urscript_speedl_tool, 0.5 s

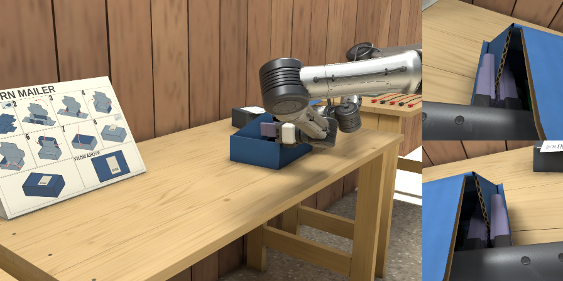R 283 333 1538, -82 7 57, 58 4 82, 2. L 159 334 1350, -85 7 53, 52 -5 85, 2. Camera 451, 0 26 96, 100 0 0

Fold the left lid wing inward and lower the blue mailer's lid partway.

speedl(in_tool([0.000, 0.000, 0.000, 0.00, 0.00, 0.00]), a=5) # right
rq_move(255) # right
speedl(in_tool([0.010, -0.007, -0.097, -0.04, -0.07, 0.04]), a=5) # left
rq_move(173) # left
